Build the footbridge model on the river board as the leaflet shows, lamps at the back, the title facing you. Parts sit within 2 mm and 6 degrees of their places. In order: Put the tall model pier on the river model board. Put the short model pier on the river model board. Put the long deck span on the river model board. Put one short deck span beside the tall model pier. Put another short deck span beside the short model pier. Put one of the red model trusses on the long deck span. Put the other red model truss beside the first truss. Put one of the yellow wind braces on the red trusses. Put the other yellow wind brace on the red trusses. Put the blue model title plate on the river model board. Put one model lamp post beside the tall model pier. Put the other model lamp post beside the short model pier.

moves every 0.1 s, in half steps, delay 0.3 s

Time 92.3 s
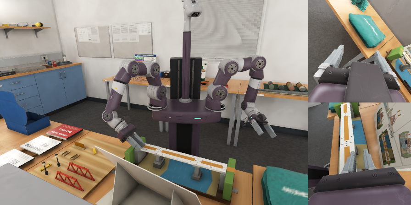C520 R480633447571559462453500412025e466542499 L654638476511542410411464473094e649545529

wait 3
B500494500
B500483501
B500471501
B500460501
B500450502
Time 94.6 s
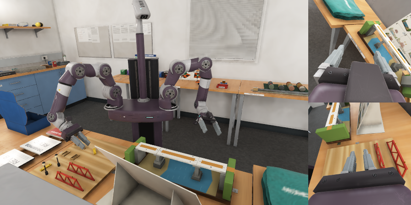C520 R408633454574557464456500410025e392543505 L580638486513542410411465471094e576545539

hold
hold
hold
R495502489
R486506474
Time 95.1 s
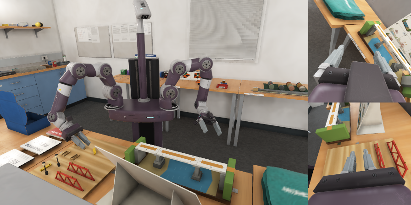C520 R408633454573557464456500410025e392544505 L581638486512542410411464471094e576545539

R478512454
R470514440500502500500
R468516436
R472516441
R480518461499502502500
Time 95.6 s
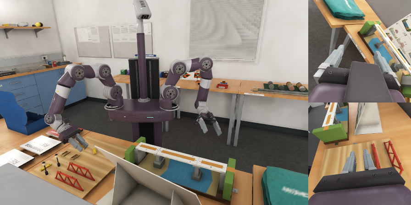C520 R406634449574557464456500410025e390547502 L581638486512542410411464471094e576545539

R491520484
R498512496
hold
hold
hold
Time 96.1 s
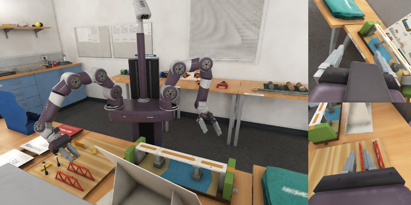C520 R400640436573557463455500411025e387556495 L581638486512542410411464471094e576545539

hold
R499498502
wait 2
R508506498
R518516495
R521528494
R518536495
R511536498
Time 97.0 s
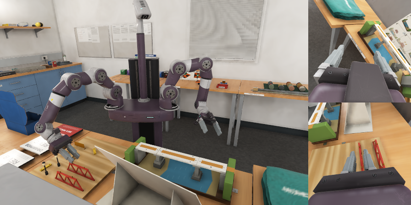C520 R401641436573557463455500411025e387557495 L581638486512542410411464471094e576545539

R503528499
R500514500
hold
hold
R501498503500500500490
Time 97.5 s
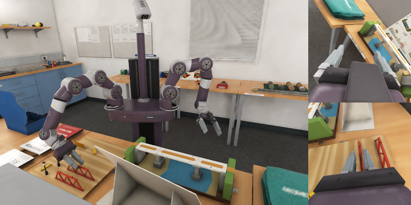C520 R404649435573557463455500411025e388563492 L581638486512542410411464471094e576545539

hold
hold
hold
R500498500500500500485
hold
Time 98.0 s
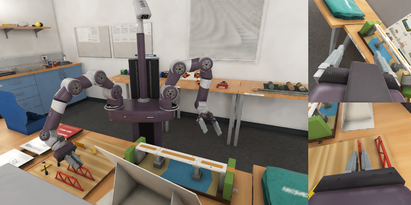C520 R404650435573557463455500411015e388563492 L581638486512542410411464471094e576545539

hold
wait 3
R499480502
R501458503
R510432507
R521412509
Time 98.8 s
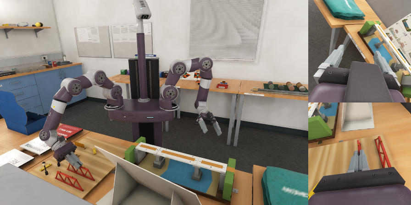C520 R404650435573558463455500411005e388563491 L581638486512542410411464471094e576545539

R528398509
R531396511
R536396514
R545406515
R568442521
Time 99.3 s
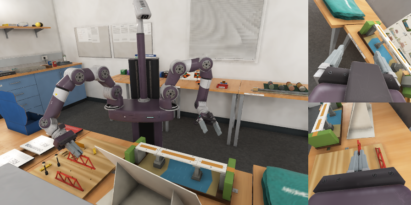C520 R408631436572558462454499411005e393548497 L581638486512542410411464471094e576545539

R593482526
R602500527500500500500
R605506526
R607506523
R605506519
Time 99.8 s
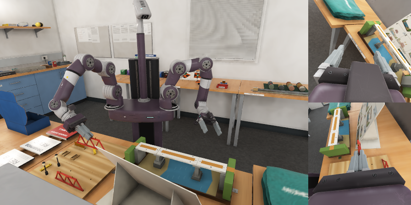C520 R424613441573558462455499411005e406532506 L581638486512542410411464471094e576545539

R604506514
R604506509
R608506504498500499500
R606506499
R606506491
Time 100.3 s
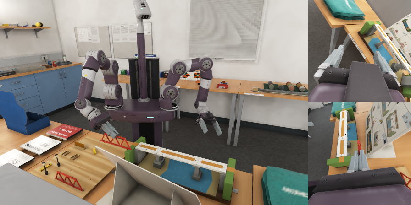C520 R453615445572558462454499411005e420528511 L581638486512542410411464471094e576545539

R605504486
R605504483
R603504479
R601506474
R602506469
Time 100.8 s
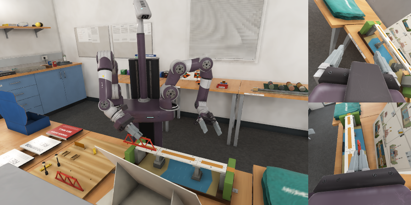C520 R480616445572558462455499411005e433530510 L581638486512542410411464471094e576545539

R600504468498500499500
R598504469
R579506475
R555510482
R527512489
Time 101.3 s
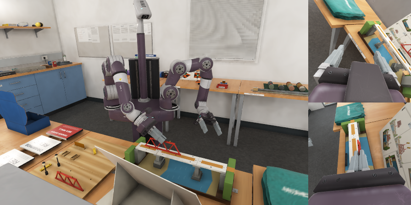C520 R508618438573558463455499411005e447537503 L581638486512542410411464471094e576545539

R508512496
R498510499
R497506501499500502500
hold
hold
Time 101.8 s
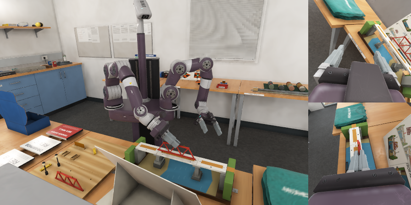C520 R524622432573557462455499411005e455543499 L581638486512542410411464471094e576545539

hold
R500500500501500498500
R500500500502500497500
hold
hold
hold
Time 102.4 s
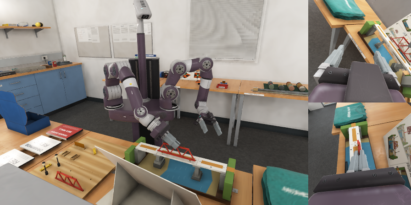C520 R524623432572558462455499411005e455543499 L581638486512542410411464471094e576545539

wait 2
R499502502
R499506502
R499508502
R499508502498502499500
R499508502
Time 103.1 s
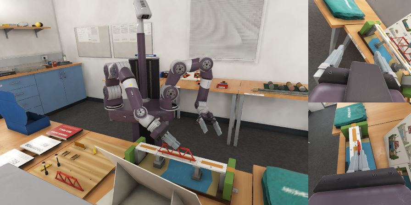C520 R525624432573557463455500411005e455544498 L581638486512542410411464471094e576545539

R499506502
R497504501
hold
hold
R499500502500498500514
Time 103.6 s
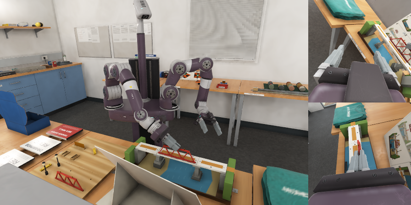C520 R525626432573557462454499411005e456546498 L581638486512542410411464471094e576545539

hold
hold
R497498501
hold
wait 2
R499480502
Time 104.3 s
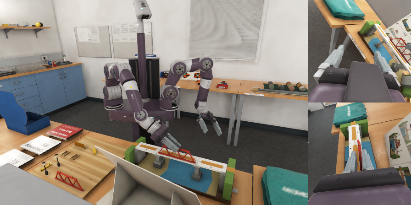C520 R525626433573557462455499411019e456546498 L581638486512542410411464471094e576545539

R493462503
R467456507
R436462513500500500505
R414480517
R400498520
R395510517
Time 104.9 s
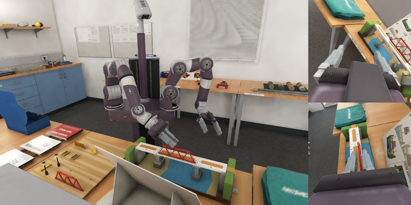C520 R522620433573557462455499411019e453541500 L582639486512542410411464471094e576545539

R394518516
R395522514
R394520511
R395520507
R394520504
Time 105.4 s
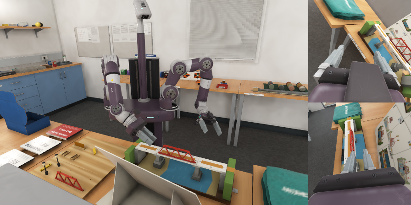C520 R493620438573557462455499411024e440535504 L581638486512542410411464471094e576545539

R394520501
R394520497
R395520493500500500500
R394520490
R393520484
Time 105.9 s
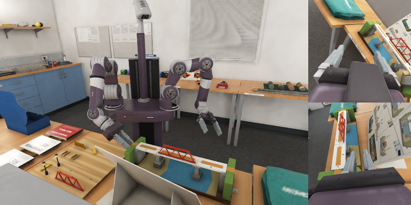C520 R465625439573557462455499411024e426536502 L581638486512542410411464471094e576545539

R393520480
R396520476
R398520473500500500500
R398520469
R398518466
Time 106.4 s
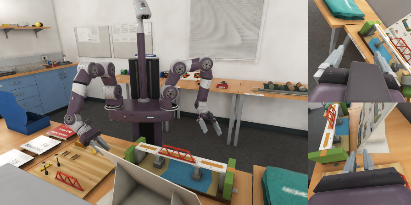C520 R437630435573557462455499411024e410542497 L581638486512542410411464471094e576545539

R396518465
R399518464
R403518465
R414518467
R441522477
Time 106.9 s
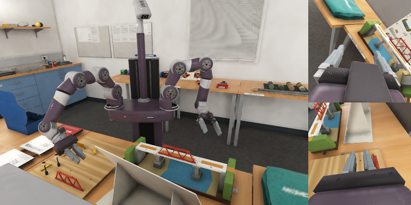C520 R409635426574556463455499410024e395554491 L581638486512542410411464471094e576545539

R467524488
R487514494
hold
hold
hold
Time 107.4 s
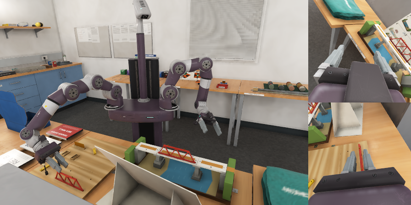C520 R393640420574557463455499411024e384568487 L581638486512542410411464471094e576545539

R507508500
R516516498
R520528499
R516536498
R507532500
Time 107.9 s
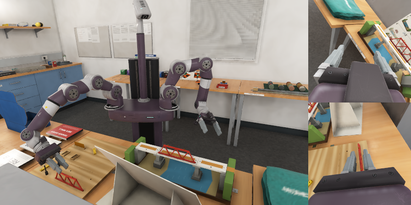C520 R394642419573557462455499411024e384569487 L581638486512542410411464471094e576545539

R502522501
R501512503
hold
hold
R499498502500500500491
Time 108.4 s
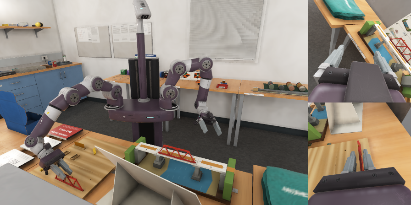C520 R397650419573557462455499411024e385574486 L581638486512542410411464471094e576545539

hold
hold
hold
R502498501498500499485
hold
R499500502500500500500
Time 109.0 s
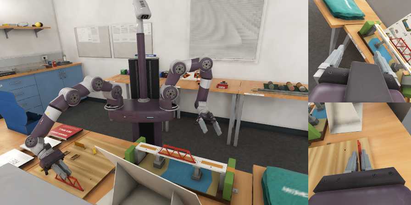C520 R397650419573557462455499411015e385575486 L581638486512542410411464471094e576545539

hold
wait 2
R502480501
R502456501
R505426503
R513406506
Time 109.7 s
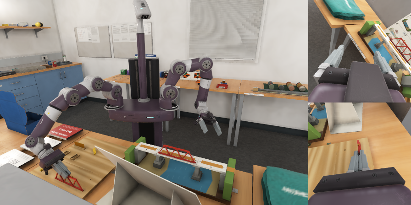C520 R397650419573557462455499411005e385575486 L581638486512542410411464471094e576545539

R517394507
R518390505
R518388505
R519388508
R519388508
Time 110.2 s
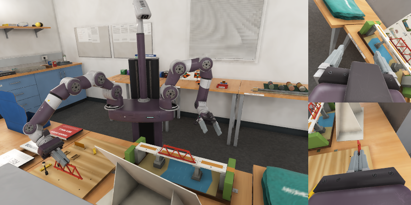C520 R399630419573557461454498411005e389559489 L581638486512542410411464471094e576545539

R517388507
R518388505
R523390505
R539408509
R562434515
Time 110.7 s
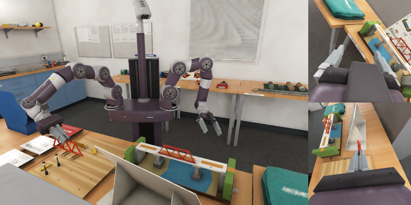C520 R404601421573557462454498411005e395541496 L581638486512542410411464471094e576545539

R584470518
R599502520
R604520521
R605526522
R604526521
